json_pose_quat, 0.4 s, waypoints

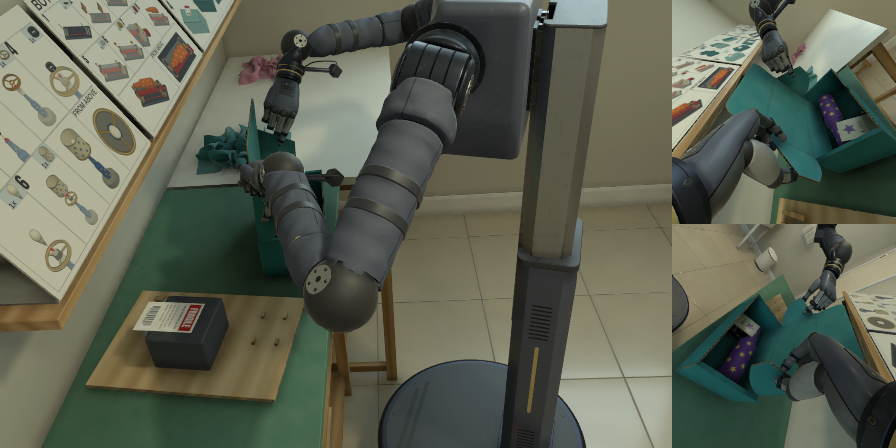R 503 -111 199, 31 23 -92, -37 92 10, 0, tips 15 39 123, 17 52 123, 7 45 63, -10 43 56, -22 42 51. L 424 146 202, 39 -11 -92, -48 82 -30, 28, tips 15 -15 125, 15 -74 125, 6 -43 74, -10 -40 66, -22 -39 59. Base. Camera -121 1063 881, 32 -75 -58, -94 -33 -9
{"right": {"position": [0.503, -0.111, 0.199], "rotation": [0.177, -0.176, 0.965, 0.085], "gripper": 0.000, "thumb": [0.015, 0.039, 0.123], "index": [0.017, 0.052, 0.123], "middle": [0.007, 0.045, 0.063], "ring": [-0.010, 0.043, 0.056], "little": [-0.022, 0.042, 0.051]}, "left": {"position": [0.424, 0.146, 0.202], "rotation": [0.174, -0.276, 0.939, -0.107], "gripper": 0.028, "thumb": [0.015, -0.015, 0.125], "index": [0.015, -0.074, 0.125], "middle": [0.006, -0.043, 0.074], "ring": [-0.010, -0.040, 0.066], "little": [-0.022, -0.039, 0.059]}, "base": [0.000, 0.000, 0.000]}

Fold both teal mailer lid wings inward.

{"right": {"position": [0.503, -0.111, 0.198], "rotation": [0.178, -0.176, 0.964, 0.085], "thumb": [0.016, 0.055, 0.117], "index": [0.019, 0.040, 0.118], "ring": [-0.010, 0.041, 0.057], "little": [-0.021, 0.041, 0.051]}, "left": {"position": [0.418, 0.153, 0.203], "rotation": [0.166, -0.337, 0.913, -0.157], "gripper": 0.027, "thumb": [0.015, -0.017, 0.124]}}
